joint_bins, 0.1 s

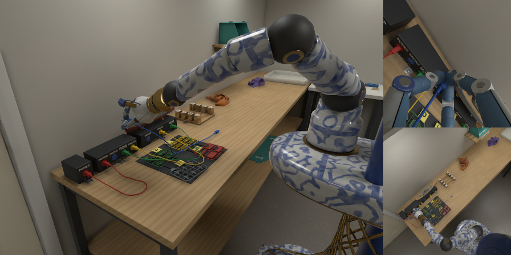R joints -74 58 -56 96 9 -3 106, 675 292 196, 86 0 -51, 25 -87 43, 5, tips 0 -13 146, 4 2 145, -12 8 146. Torso joints 576. Base. Camera 49 826 514, 51 -76 -41, -83 -55 0

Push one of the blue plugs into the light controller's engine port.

129 145 127 119 137 127 133 0 128 128 128 128 128 128 128 128 128 128 128 128 128
